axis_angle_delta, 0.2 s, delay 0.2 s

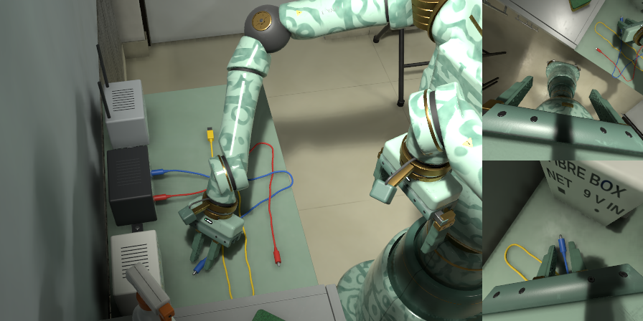R 574 -178 803, 43 24 -87, 48 -88 -1, 24. L 341 70 1151, 0 0 -100, 0 -100 0, 110. Base. Camera 774 387 1893, -28 -55 -79, -89 46 0

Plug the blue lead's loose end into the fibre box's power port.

right position: 0.4 0.2 -1.0; rotation: -0.32 -0.95 -0.05 0.2
left position: 0.0 0.0 0.0
base: 0.0 0.0 0.0
